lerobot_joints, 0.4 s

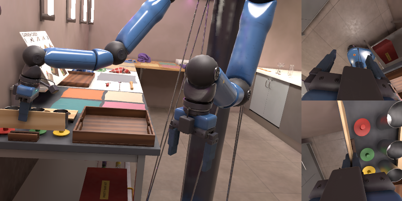R joints 10 34 59 -5 -84 32, 656 -333 940, 13 -11 -98, -67 -75 0, 10. L joints 7 12 101 0 -114 -7, 497 269 984, 0 0 -100, 0 -100 0, 94. Torso joints 796. Base. Camera 1032 581 1286, -73 -63 -26, -67 74 10
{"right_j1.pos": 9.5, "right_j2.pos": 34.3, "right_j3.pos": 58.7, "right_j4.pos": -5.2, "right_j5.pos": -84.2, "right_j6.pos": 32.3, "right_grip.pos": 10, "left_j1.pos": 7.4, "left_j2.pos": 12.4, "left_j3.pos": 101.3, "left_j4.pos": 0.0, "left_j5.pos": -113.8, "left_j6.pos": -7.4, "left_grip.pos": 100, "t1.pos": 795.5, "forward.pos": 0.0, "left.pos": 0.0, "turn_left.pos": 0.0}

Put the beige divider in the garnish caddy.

{"right_j1.pos": 7.9, "right_j2.pos": 28.4, "right_j3.pos": 74.7, "right_j4.pos": -5.6, "right_j5.pos": -95.1, "right_j6.pos": 33.4, "right_grip.pos": 0, "left_j1.pos": 7.4, "left_j2.pos": 12.4, "left_j3.pos": 101.4, "left_j4.pos": 0.0, "left_j5.pos": -113.8, "left_j6.pos": -7.4, "left_grip.pos": 100, "t1.pos": 795.5, "forward.pos": 0.1, "left.pos": 0.1, "turn_left.pos": 0.0}
